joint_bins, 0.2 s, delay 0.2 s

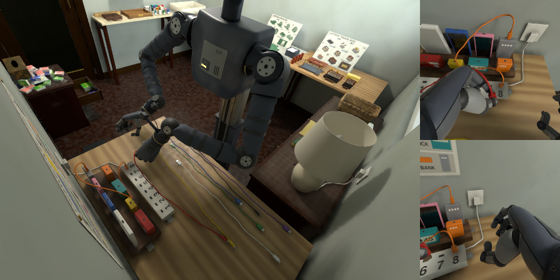R joints 11 50 -66 119 -39 -69 137, 447 -190 142, 58 33 -75, 73 -62 29, 18, tips 16 24 107, 17 70 107, 6 44 74, -10 40 66, -21 39 59. L joints 26 18 -60 105 11 -70 99, 460 -61 147, -3 -62 -78, -92 -29 27, 0, tips 15 -36 125, 16 -55 126, 7 -45 63, -10 -43 56, -22 -42 51. Torso joints 885. Base. Camera 708 497 856, -56 -42 -72, -69 71 12

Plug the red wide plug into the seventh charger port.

130 133 129 124 127 136 128 47 128 128 128 128 128 128 128 128 128 128 128 128 128 128 128 136 127 121 109 125 149 109 0 128 128 128 128 128 128 128 128 128 128 128 128 128 128 128 128 128 128 128
